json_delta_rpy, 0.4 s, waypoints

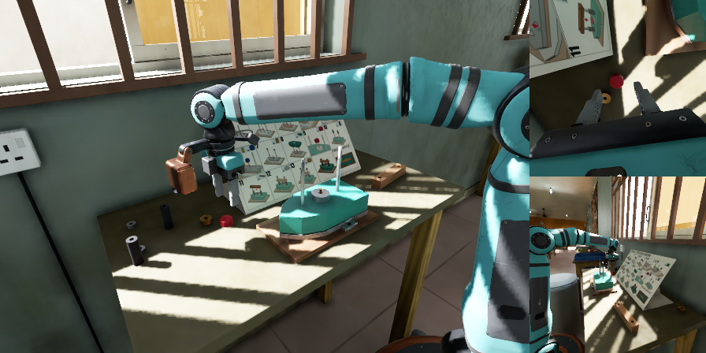R 520 411 83, 0 -1 -100, -97 -26 0, 56. Camera -101 584 448, 82 -37 -44, -43 -90 -5

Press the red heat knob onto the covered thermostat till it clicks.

{"arm": {"position": {"x": 4.1, "y": 9.8, "z": -20.3}, "rotation": {"roll": 0.0, "pitch": 0.1, "yaw": -1.8}}}
